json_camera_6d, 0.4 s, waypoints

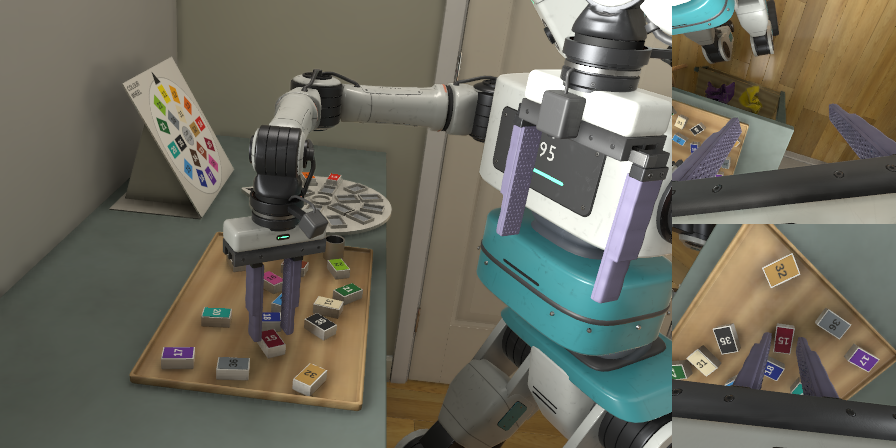R -91 145 892, -8 91 41, -88 13 -46, 37. L 214 28 622, -9 91 42, 40 41 -82, 128. Base. Camera 551, 8 -91 -41
{"right": {"position": [-0.091, 0.145, 0.892], "rotation": [0.467, 0.398, -0.789, -0.880, 0.129, -0.456], "gripper": 0.037}, "left": {"position": [0.214, 0.028, 0.622], "rotation": [0.911, -0.098, 0.401, 0.404, 0.412, -0.816], "gripper": 0.128}, "base": [0.000, 0.000, 0.000]}

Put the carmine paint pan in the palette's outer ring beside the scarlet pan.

{"right": {"position": [-0.093, 0.159, 0.899], "rotation": [0.467, 0.405, -0.786, -0.880, 0.126, -0.458], "gripper": 0.037}, "left": {"position": [0.213, 0.029, 0.622], "rotation": [0.911, -0.099, 0.401, 0.404, 0.413, -0.816], "gripper": 0.128}, "base": [0.000, 0.000, 0.000]}
